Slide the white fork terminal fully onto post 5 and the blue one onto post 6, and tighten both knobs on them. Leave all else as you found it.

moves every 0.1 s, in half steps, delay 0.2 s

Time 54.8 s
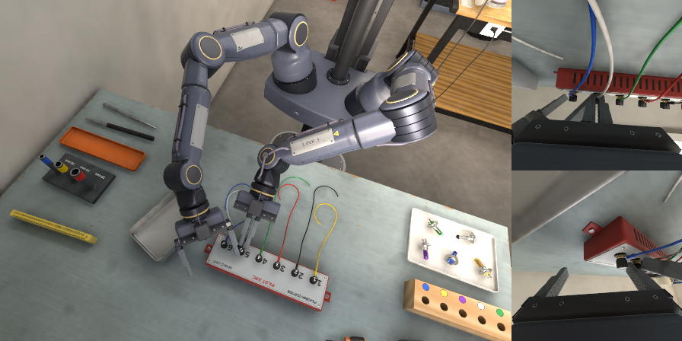C561 R488679282530564429592500540109e477619400 L506679293469547417594500465005e589606342

R507498470
R523500453500498500500
R529500465
R518498493
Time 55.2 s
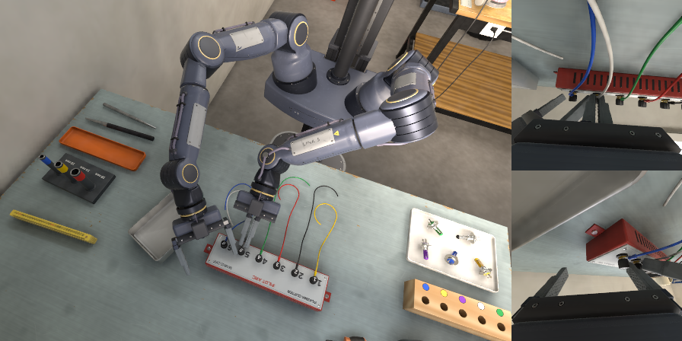C561 R488679279532564430591500541110e481623394 L506679293469547417594500465005e589606342

R506498512
R501498522
R497498530
R495498534
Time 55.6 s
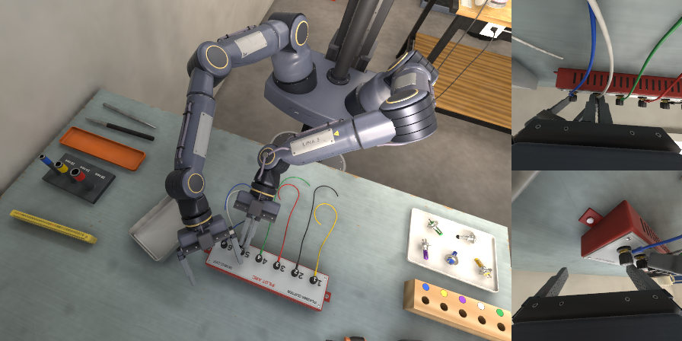C561 R490679277531564429592500540109e481622395 L506679293469547417594500465005e589606342

R497498530
R497498526
R496498514
R496498498
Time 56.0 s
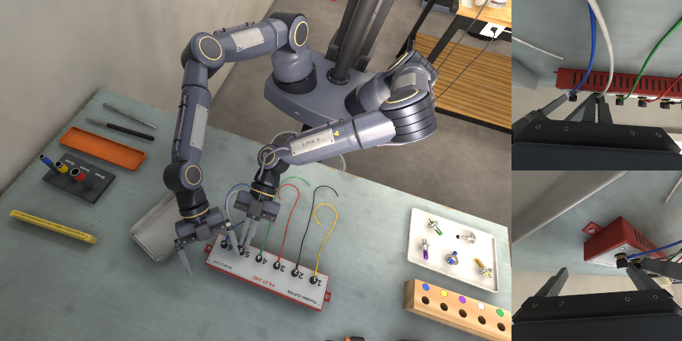C561 R488679282531564430592500540109e477619399 L506679293469547417594500465005e589606342

R507498472
R521498455
R527498467
R520498493
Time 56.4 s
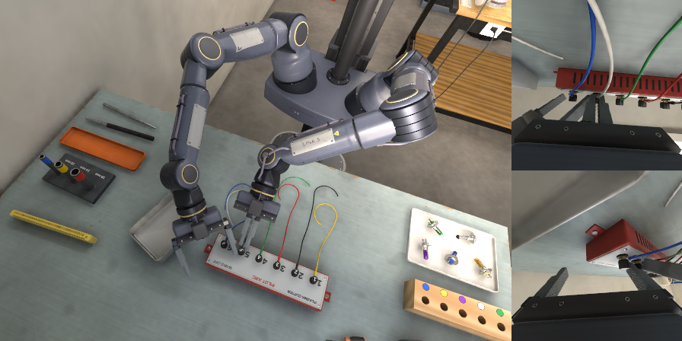C561 R488679279532564430591500541110e481623394 L506679293469547417594500465005e589606342

R508496512
R503496522
R499498528
R497498532
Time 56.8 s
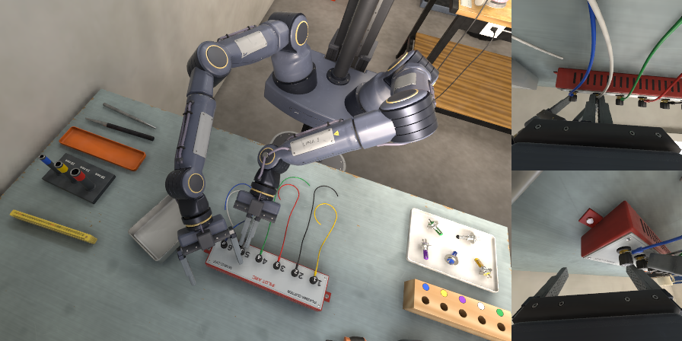C561 R490679277531564430591500541109e481622395 L506679293469547417594500465005e589606342

R497498530
R497498528e483500519
R495498518e488510508
R492498506
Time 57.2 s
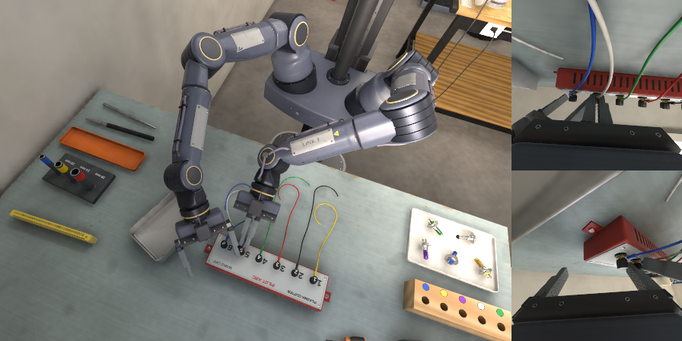C561 R488679282530564429592501540109e477620399 L506679293469547418594500465005e589606342

R494498500
hold
hold
hold
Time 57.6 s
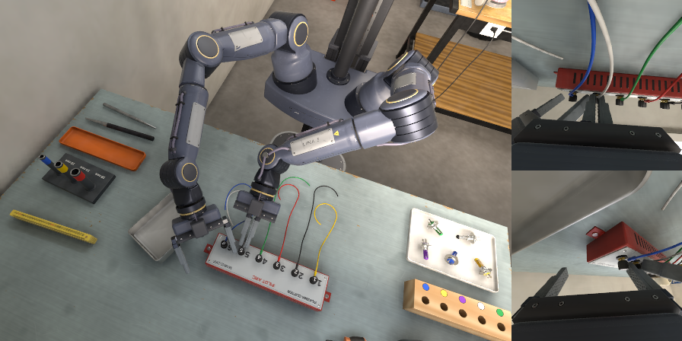C561 R487679283532564430591500541110e476621399 L506679293469547418594500465005e589606342

hold
R502498500
R502496498
hold
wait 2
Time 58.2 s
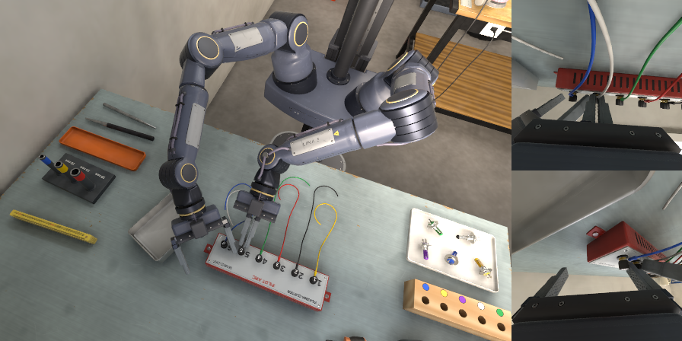C561 R487679282532564430591500541110e477621399 L506679293469547418594500465005e589606342

R500490502504498504460 L502498500500500500516
R502480502510496506460
R512470506516494510460
R524470509524494513500 L502496500
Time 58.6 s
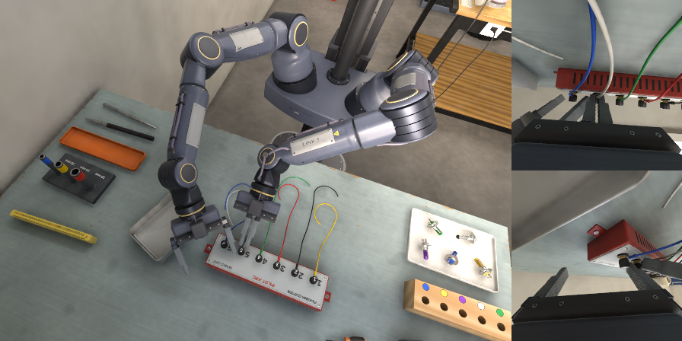C561 R486677282531567433590500543110e478620398 L506679293469547418594500465005e589606342

R538482513529492517460 L502494504
R550492515531490519460 L504492508
R557498518533490519460 L508484516
R555500518531490517470 L515476522500500500508
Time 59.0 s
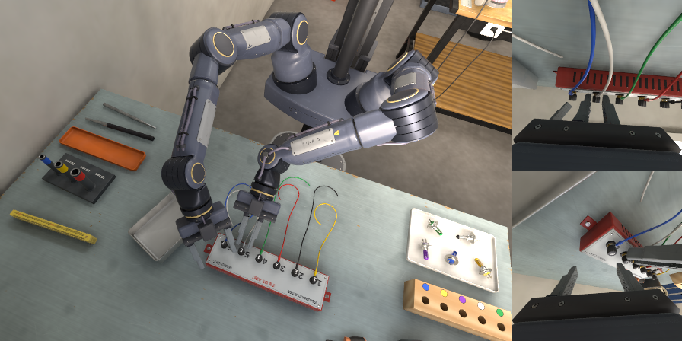C561 R494673285527582449588501548058e488612391 L506678293469547417594500465021e589605342

R549504519528490515500 L527468527
R539508517526492515500 L541464527
R528514511520494513500 L559460528
R516518508514496510500 L573458528
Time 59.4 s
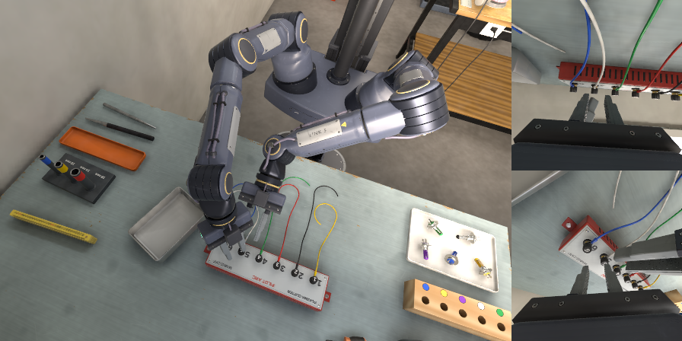C561 R503674288519593469584501554028e501612384 L511672298469547418593500464029e594599344

R504516506508498504500 L583456528
R500512506504498502472 L587456527
L579462526
R502502504 L567468520
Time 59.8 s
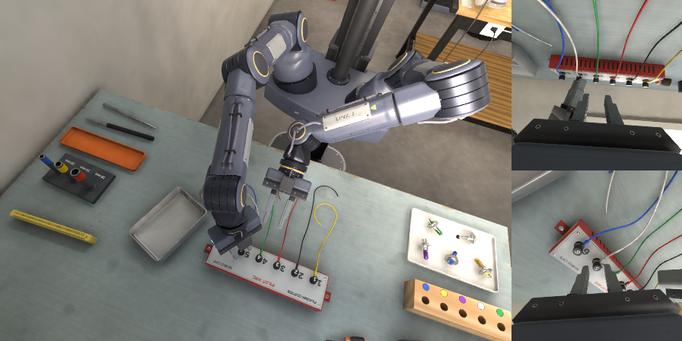C561 R505678289516596477583500556028e505616380 L528663304468547418593500464029e607587346

L546478515
L526486509
L512494506
hold
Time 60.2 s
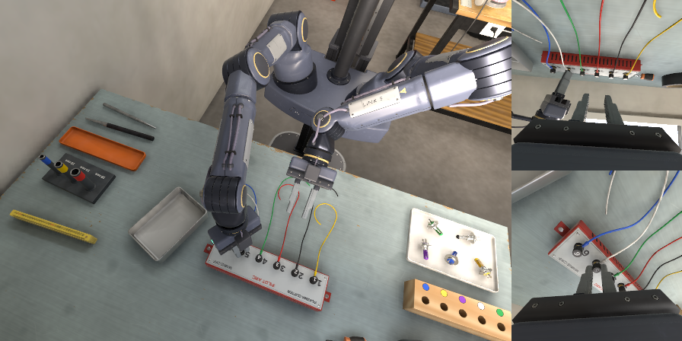C561 R505678289516596477583500556015e505616380 L538659307468547418593500464029e616580349

hold
hold
R500498502500516500500
R500498502500534500500
R500498502500542500500
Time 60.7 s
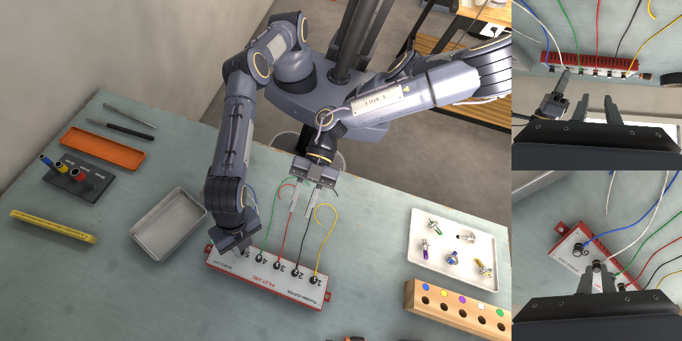C561 R505678289515596477583500556015e505615381 L539658307469547418594500465029e617580350

R500498502500540500500
R500498502500540500500
R500498502500540500500
R500498502500542500500
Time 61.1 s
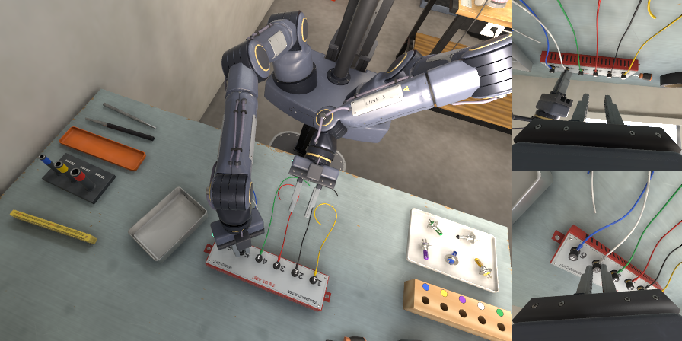C561 R505678289508596473596500529015e506610382 L539658307469547418594500465029e617580350

R500498502500540500500
R500498502500540500500
R500498502500542500500
R500498502500542500500
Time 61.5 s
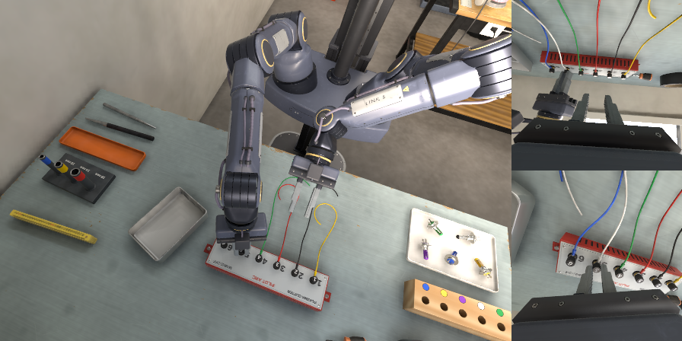C561 R505678289500596472600500501015e509607382 L539658307469547418594500465029e617580350

R502498502500542500500
R502498504500542500500
R502498504500542500500
R502498504500542498500
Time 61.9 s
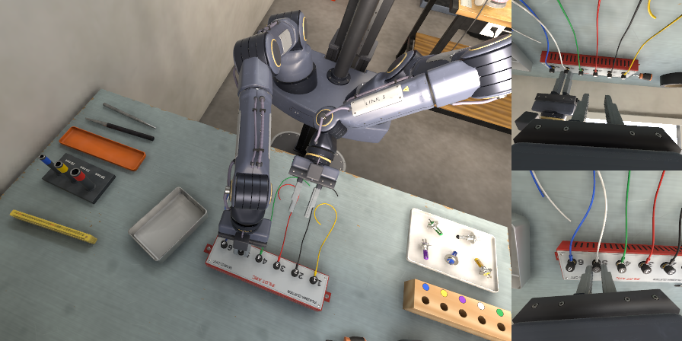C561 R504678289490596474595501468015e513606381 L539658307469547418594500465029e617580350

R502498502500540498513
R502498502500526500500
R502498502498510500500
hold
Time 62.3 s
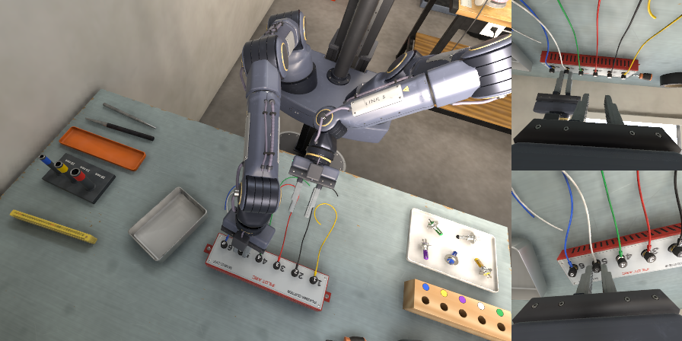C561 R504678289485596477584500446015e517607379 L539658307469547418594500465029e617580350

R498498504500502500500 L500498502
hold
hold
hold
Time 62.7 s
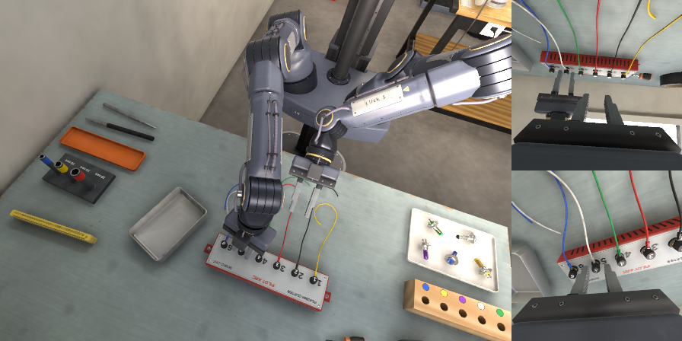C561 R504678289484596477583500443028e517607379 L539658307469547418594500465029e617580350

R500498502
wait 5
R500500504
R500500506
hold
hold
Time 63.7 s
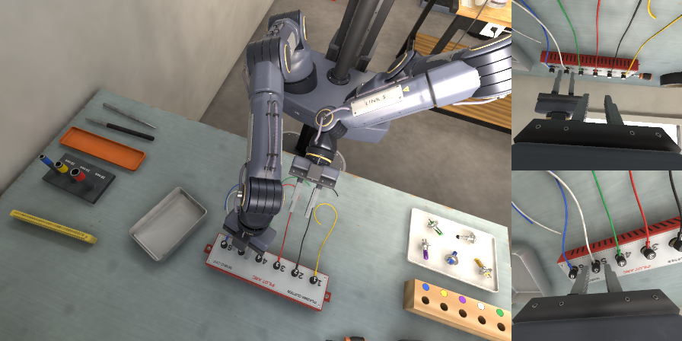C561 R504678289484596477583500444028e517606379 L539658307469547418594500465029e617580350

R500498502
hold
R500494502
R500488504
R502478506
R502468510
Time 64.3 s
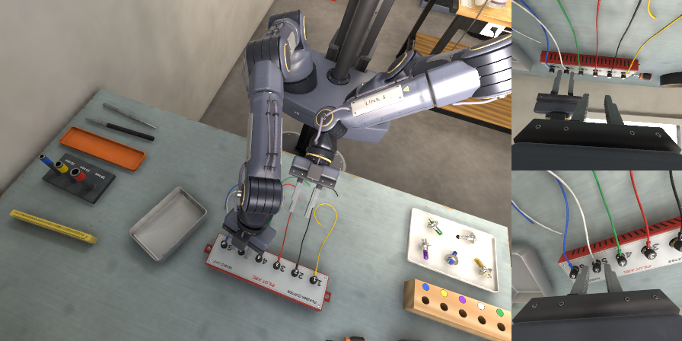C561 R504677289484596477583500444028e517606380 L539658307469547418594500465029e617580350

R500454514
R497444520
R493432528e485458526
R489426534e481454533
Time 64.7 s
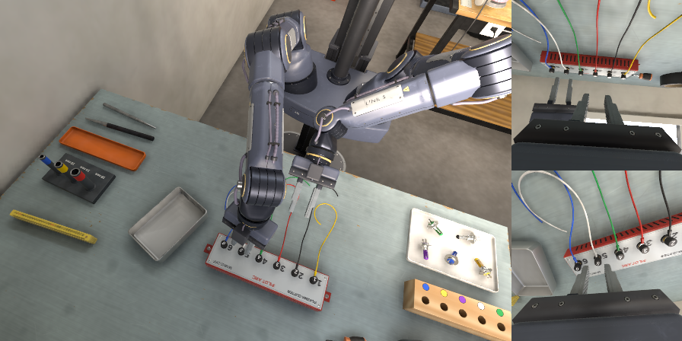C561 R504669291484596477583500444028e517600383 L539658307469547418594500465029e617580350

R487430534
R489440530
R493456522
R496474514
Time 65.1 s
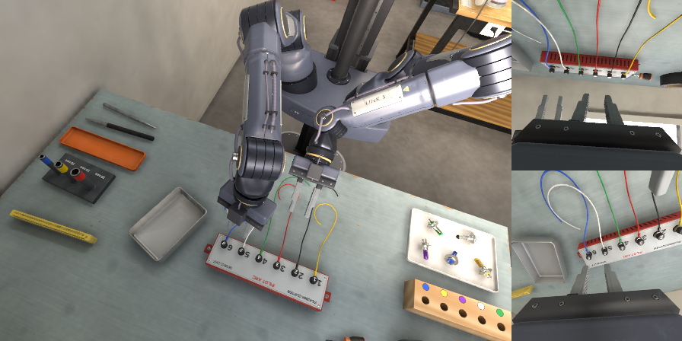C561 R502654298484596477583500444028e514590390 L539658307469547418594500465029e617580350

R498488508
hold
hold
hold
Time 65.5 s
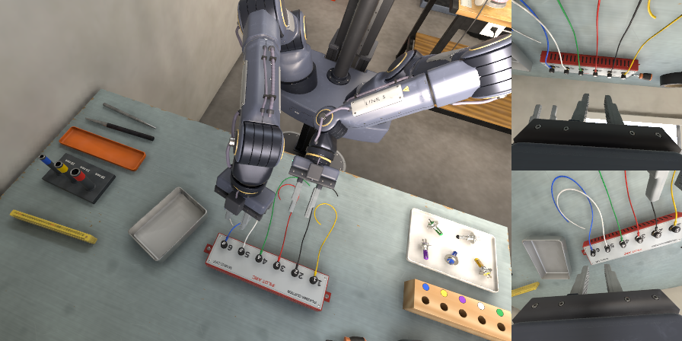C561 R501651299484596477583500444028e513588391 L539658307469547418594500465029e617580350

hold
hold
hold
hold
